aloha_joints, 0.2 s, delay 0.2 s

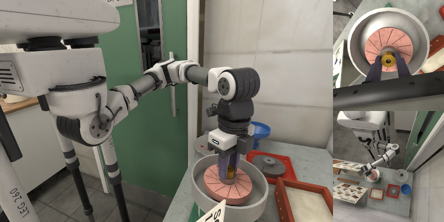R joints -84 100 79 130 75 92 -15, 582 108 201, 0 0 -100, 53 85 0, 30. Torso joints 655. Base. Camera 595 -263 513, -40 83 -38, 91 42 -5
[-1.466, 1.747, 1.383, 2.263, 1.312, 1.599, -0.263, 0.27, 0.655, 0.000, 0.000, 0.000]

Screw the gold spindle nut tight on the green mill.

[-1.449, 1.657, 1.347, 2.262, 1.352, 1.684, 0.639, 0.00, 0.655, 0.000, 0.000, 0.000]
